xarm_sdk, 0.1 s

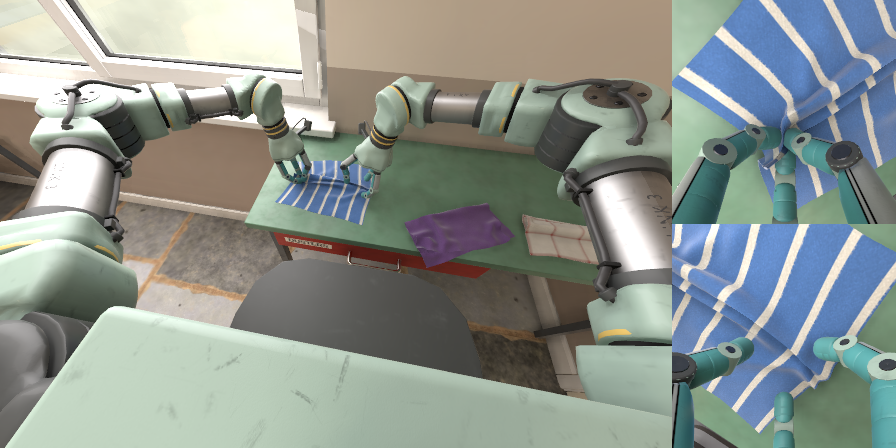R 551 24 776, 0 24 -97, -1 -97 -24, 57, tips 0 -37 147, 32 18 146, -31 18 146. L 558 203 763, -1 -25 -97, -1 -97 25, 2, tips 0 8 148, 10 -5 147, -8 -3 147. Base. Head 10 56. Camera 96 14 1243, 55 10 -83, 17 -98 0
right.set_servo_cartesian([551.0, 24.3, 776.3, -166.3, 0.2, -0.6])
right.set_gripper_position(340)
right.move_thumb(0.0, -36.6, 146.5)
right.move_index(31.7, 17.9, 146.3)
right.move_middle(-31.4, 18.1, 146.3)
left.set_servo_cartesian([558.3, 202.6, 763.2, 165.8, 0.2, -0.7])
left.set_gripper_position(11)
left.move_thumb(0.0, 7.6, 148.2)
left.move_index(9.6, -4.9, 146.6)
left.move_middle(-7.8, -3.1, 146.8)
base.move(0.0, 0.0, 0.0)
head.move(10.0, 56.0)

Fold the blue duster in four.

right.set_servo_cartesian([551.8, 25.0, 761.0, -166.3, 0.1, -0.7])
right.set_gripper_position(341)
right.move_thumb(0.0, -37.3, 145.8)
right.move_index(31.5, 17.7, 146.3)
right.move_middle(-31.4, 18.7, 146.3)
left.set_servo_cartesian([558.3, 202.6, 763.2, 165.8, 0.3, -0.7])
left.set_gripper_position(264)
left.move_thumb(0.0, -26.2, 123.4)
left.move_index(-26.9, 15.7, 113.0)
left.move_middle(29.3, 17.0, 111.2)
base.move(0.0, 0.1, 0.0)
